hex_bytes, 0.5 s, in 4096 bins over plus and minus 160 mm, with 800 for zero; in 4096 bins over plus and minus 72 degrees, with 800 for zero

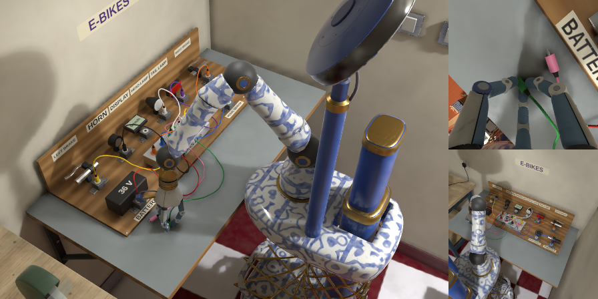R -198 1369 988, -6 96 -27, 22 27 94, 13, tips 0 -19 146, 11 6 146, -11 6 146. Base. Camera 1387, -1 72 69, 100 1 0

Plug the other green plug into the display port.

8077FA7F5800800800FFF8008247ED7E97EB7E88227ED7E6800800800
